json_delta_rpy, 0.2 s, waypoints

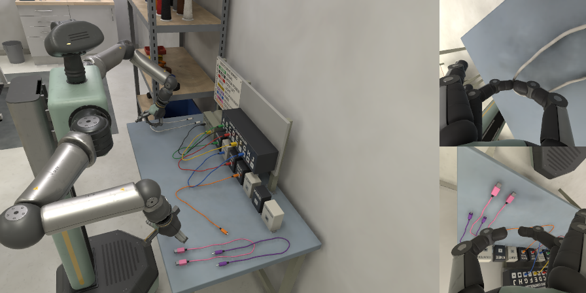R 272 -451 153, 28 26 -92, -52 85 8, 16, tips 0 -18 129, 23 101 131, 0 16 130, -23 102 129. L 380 438 41, -37 18 -91, 80 -44 -41, 0, tips 0 10 129, 23 -80 144, 0 -5 132, -23 -80 144. Base. Camera 99 -1102 1020, 36 73 -59, 92 -39 8

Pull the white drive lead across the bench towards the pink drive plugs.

{"right": {"position": {"x": -0.3, "y": 0.1, "z": 0.2}, "grip": 0.12, "thumb": {"thumb_x": 0.0, "thumb_y": -0.2, "thumb_z": 0.1}, "index": {"index_x": 0.0, "index_y": 2.3, "index_z": -2.2}, "middle": {"middle_x": 0.0, "middle_y": 0.2, "middle_z": -0.3}, "ring": {"ring_x": 0.0, "ring_y": 0.2, "ring_z": -0.2}}, "left": {"position": {"x": -28.9, "y": -12.0, "z": 1.4}, "rotation": {"roll": -0.5, "pitch": 0.2, "yaw": 5.7}, "thumb": {"thumb_x": 0.0, "thumb_y": -7.6, "thumb_z": -4.9}, "index": {"index_x": 0.0, "index_y": 2.5, "index_z": 0.9}, "middle": {"middle_x": 0.0, "middle_y": 12.9, "middle_z": -8.3}, "ring": {"ring_x": 0.0, "ring_y": 0.9, "ring_z": 0.5}}}
